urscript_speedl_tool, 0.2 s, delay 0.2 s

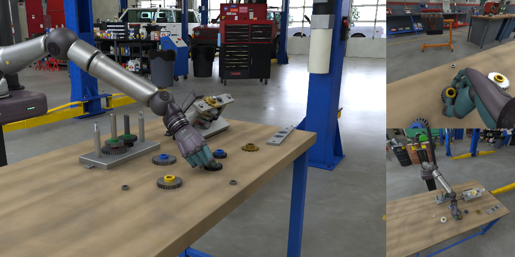R 60 383 1004, 58 81 10, 17 0 -99, 17, tips 17 24 107, 17 69 108, 7 44 74, -10 40 66, -21 39 60. Base. Camera 1256, 0 27 96, 100 0 0

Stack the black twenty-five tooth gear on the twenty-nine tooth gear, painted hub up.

speedl(in_tool([0.000, 0.000, 0.000, 0.00, 0.00, 0.00]), a=5)
rq_move(226)
set_thumb([0.000, 0.000, 0.000])
set_index([0.001, -0.006, 0.000])
set_middle([0.000, 0.000, 0.000])
set_ring([0.000, 0.000, 0.000])
set_little([0.000, 0.000, 0.000])
set_base([0.000, 0.000, 0.00])
